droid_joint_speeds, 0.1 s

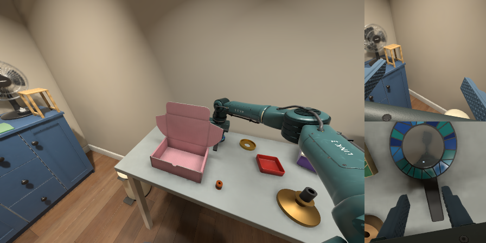R joints 90 39 -102 57 -83 79 51, 594 -337 38, 2 1 -100, -55 -83 -1, 48. L joints 27 58 39 131 -121 85 2, 405 437 438, 99 7 -9, 4 -96 -29, 110. Torso joints 308. Base. Head -14 31. Camera 117 -22 479, 83 -21 -52, -25 -97 0

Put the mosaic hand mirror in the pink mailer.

[-0.06, 0.05, 0.04, 0.00, 0.04, -0.07, 0.02, 0.57, 0.00, 0.00, 0.00, 0.00, 0.00, 0.00, 0.00, 0.00, 0.000, 0.000, 0.000, 0.00, 0.00, 0.00]
